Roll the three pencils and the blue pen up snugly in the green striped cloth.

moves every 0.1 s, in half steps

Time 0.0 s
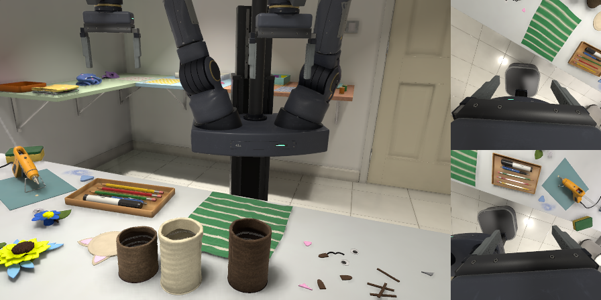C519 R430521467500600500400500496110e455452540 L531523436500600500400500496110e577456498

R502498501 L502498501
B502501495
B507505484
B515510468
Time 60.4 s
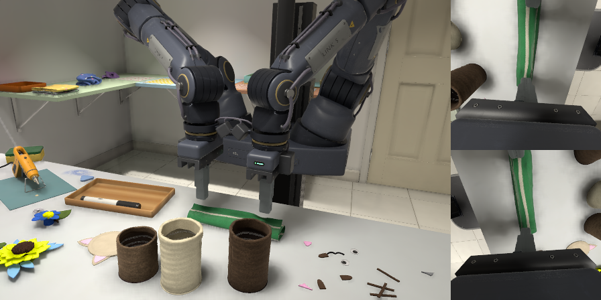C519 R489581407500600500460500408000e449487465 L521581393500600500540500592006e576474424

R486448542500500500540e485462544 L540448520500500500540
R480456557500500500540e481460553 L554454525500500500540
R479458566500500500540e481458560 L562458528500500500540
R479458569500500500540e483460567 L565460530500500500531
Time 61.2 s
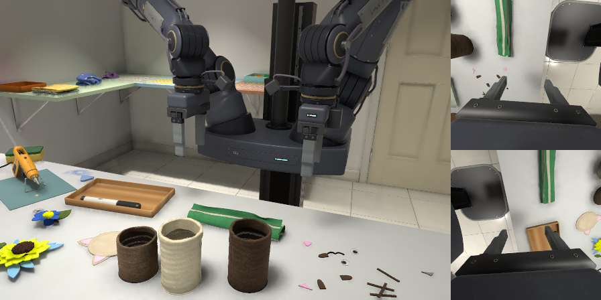C519 R481563431500600499460499408080e443470491 L544563403499600500540500592080e596459442

R497490515 L512492507
L506496502
R500498503
hold
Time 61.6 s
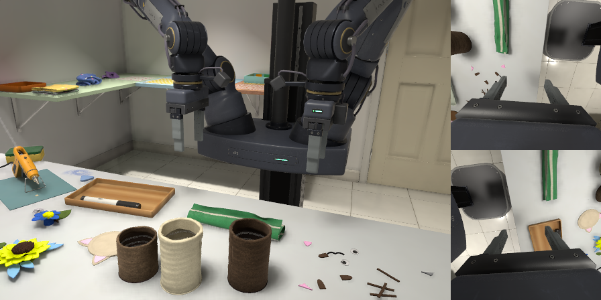C519 R480562433500600500460500408080e443469493 L546562404500600500540500592080e598459443

hold
L500500503
hold
hold
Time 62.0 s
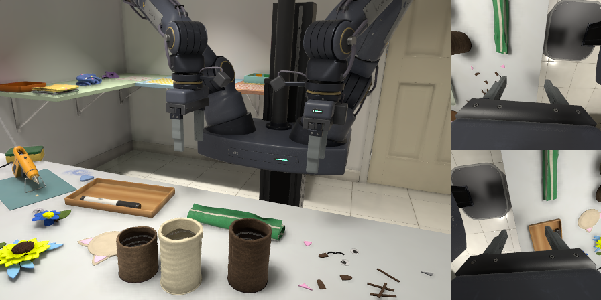C519 R480562433500600500460500408080e443469493 L546562404500600500540500592080e598459443

hold
hold
hold
hold
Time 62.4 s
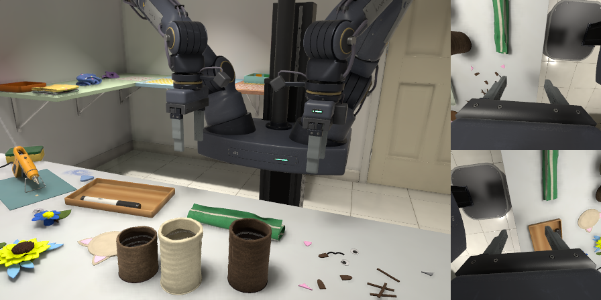C519 R480562433500600500460500408080e443469493 L546562404500600500540500592080e598459443

done
